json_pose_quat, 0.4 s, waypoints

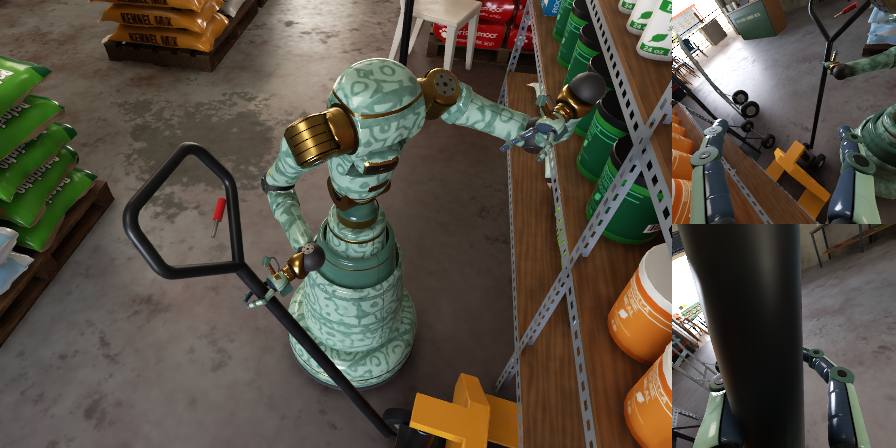R 166 -404 759, 9 -98 -18, -91 0 -42, 14, tips 0 -13 96, 0 12 97. L 353 123 1078, 6 -89 -45, -89 16 -43, 83, tips 0 50 96, 0 -49 97. Camera 760 -556 1645, -57 37 -73, 54 84 0
{"right": {"position": [0.166, -0.404, 0.759], "rotation": [0.319, 0.438, -0.630, 0.556], "gripper": 0.014, "thumb": [0.000, -0.013, 0.096], "index": [0.000, 0.012, 0.097]}, "left": {"position": [0.353, 0.123, 1.078], "rotation": [0.254, 0.458, -0.717, 0.460], "gripper": 0.083, "thumb": [0.000, 0.050, 0.096], "index": [0.000, -0.049, 0.097]}}

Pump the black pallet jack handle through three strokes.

{"right": {"position": [0.232, -0.349, 0.805], "rotation": [0.375, 0.455, -0.582, 0.561], "gripper": 0.012, "thumb": [0.000, -0.011, 0.095], "index": [0.000, 0.013, 0.097]}, "left": {"position": [0.352, 0.122, 1.078], "rotation": [0.253, 0.458, -0.718, 0.460]}}
